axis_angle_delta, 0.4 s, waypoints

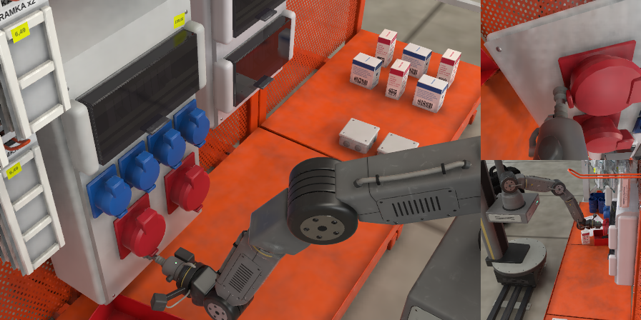R 680 189 216, 100 3 0, 0 0 100, 40. Base. Camera 80 717 1164, 43 -61 -67, -81 -58 0

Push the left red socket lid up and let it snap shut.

position: -2.7 -0.1 0.8; rotation: 0.20 0.78 0.60 0.1
base: 0.0 0.0 0.0
